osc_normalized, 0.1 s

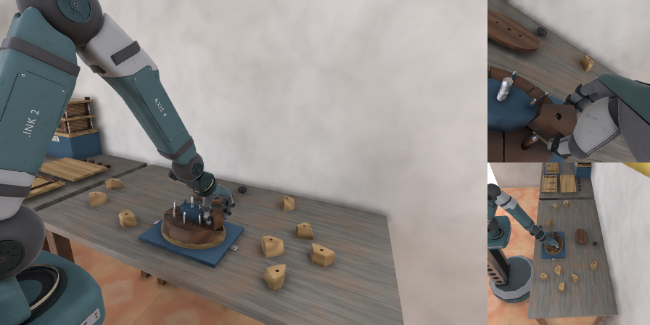R 507 -125 94, 3 7 -100, 91 -40 0, 41, tips 15 17 124, 24 75 125, 7 73 125. Base. Camera -93 -431 514, 88 33 -34, 36 -93 3

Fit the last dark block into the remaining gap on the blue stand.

[-0.001, 0.000, -0.009, -0.002, 0.000, 0.006, 0.45, 0.000, 0.000, 0.000, 0.000, 0.000, 0.000, 0.000, 0.000, 0.000, 0.000, 0.000, 0.000]
